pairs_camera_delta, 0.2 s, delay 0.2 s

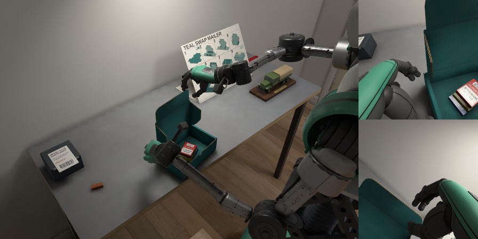R 40 -105 1075, -36 52 77, -75 -65 9, 28, tips 15 25 124, 24 68 125, 6 67 125, -10 40 66, -22 39 59. L -52 132 1075, 29 43 86, 81 37 -46, 80, tips 15 1 124, 24 -94 125, 7 -94 125, -10 -40 66, -21 -39 60. Base. Camera 919, 0 -76 -65

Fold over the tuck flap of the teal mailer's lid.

R: position x=-24 y=-24 z=+3 rotation rx=+0.7 ry=-0.4 rz=+1.1 grip=+1 thumb thumb_x=+0 thumb_y=+0 thumb_z=+0 index index_x=+0 index_y=+1 index_z=+0 middle middle_x=+0 middle_y=+1 middle_z=+0 ring ring_x=+0 ring_y=+0 ring_z=+0 little little_x=+1 little_y=+0 little_z=+0 | L: position x=-1 y=+0 z=+0 rotation rx=+0.0 ry=+0.0 rz=+0.1 grip=-1 thumb thumb_x=+0 thumb_y=+0 thumb_z=+0 index index_x=+0 index_y=-1 index_z=+0 middle middle_x=+0 middle_y=-1 middle_z=+0 ring ring_x=+0 ring_y=+0 ring_z=+0 little little_x=+1 little_y=+0 little_z=+0 | base forward=+0 left=+0 turn_left=+0.0
